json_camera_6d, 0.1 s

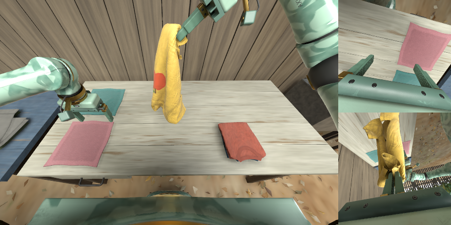R 31 -209 300, -71 44 55, -1 77 -64, 5. L -299 24 461, -1 60 80, -100 -1 -1, 110. Base. Head 0 52. Camera 1380, 0 -61 -79
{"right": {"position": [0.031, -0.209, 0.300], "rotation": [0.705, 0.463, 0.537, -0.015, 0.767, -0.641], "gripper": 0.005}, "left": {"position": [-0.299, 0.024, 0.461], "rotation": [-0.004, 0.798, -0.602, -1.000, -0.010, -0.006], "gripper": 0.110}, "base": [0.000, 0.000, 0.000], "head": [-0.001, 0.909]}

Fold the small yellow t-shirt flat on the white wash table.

{"right": {"position": [0.020, -0.234, 0.268], "rotation": [0.600, 0.519, 0.609, -0.010, 0.766, -0.643], "gripper": 0.000}, "left": {"position": [-0.298, 0.024, 0.461], "rotation": [-0.004, 0.798, -0.602, -1.000, -0.010, -0.006], "gripper": 0.110}, "base": [0.000, 0.000, 0.000], "head": [0.000, 0.909]}
